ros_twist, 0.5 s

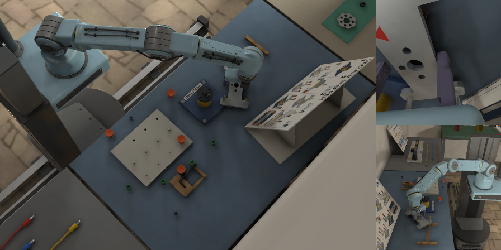R 471 -565 827, 1 -1 -100, 59 -81 1, 66. Base. Camera -267 -945 2387, 28 25 -93, 70 -72 2

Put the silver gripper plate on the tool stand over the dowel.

twist: {linear: {x: 0.000, y: 0.000, z: 0.000}, angular: {x: 0.00, y: 0.00, z: 0.00}}
gripper: {position: 0.024}
cmd_vel: {linear: {x: 0.000, y: 0.000}, angular: {z: 0.000}}
